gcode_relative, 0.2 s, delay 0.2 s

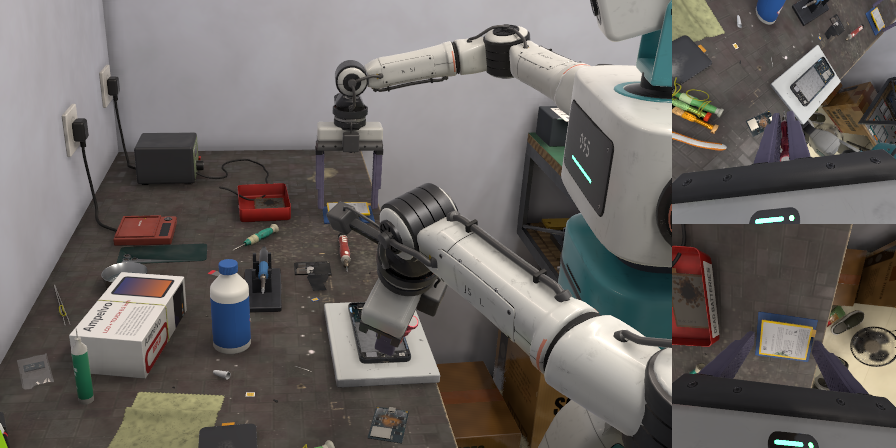R 464 -526 32, 1 0 -100, -99 -10 -1, 100. L 395 144 127, 7 -54 -84, -39 -79 47, 11. Base. Camera 432 973 646, 3 -91 -41, -100 -4 1

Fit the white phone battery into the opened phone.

T1 G91 G1 X0.2 Y-0.4 Z-0.7
T2 G91 G1 X0.0 Y0.0 Z0.0 A0.0 B0.0 C0.0 S0.0
